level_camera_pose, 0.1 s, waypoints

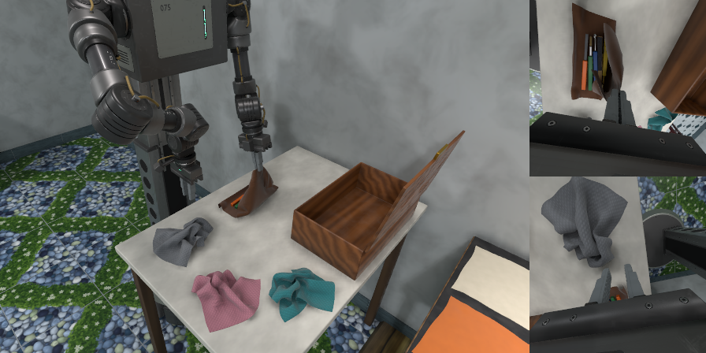R -226 699 895, 0 100 -1, -72 1 69, 25. L 4 655 1003, 18 97 -16, 76 -24 -60, 2. Base. Camera 822, 2 57 82, 100 -4 0
R444675474500600499428501569025 L501664501518597484576476440002 B500500500

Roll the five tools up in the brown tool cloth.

R443675474 L501664501518597484576476440001
